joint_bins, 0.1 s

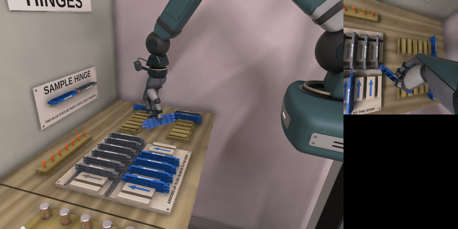R joints 1 39 106 35 32, 517 20 89, -50 33 -80, 66 -44 -60, 4, tips 16 35 124, 24 55 125, 6 54 124. Torso joints 635. Base. Camera 215 647 414, 34 -85 -41, -92 -39 4

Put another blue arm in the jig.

124 123 139 122 162 0 128 128 128 128 128 128 128 128 128 128 128 128 128
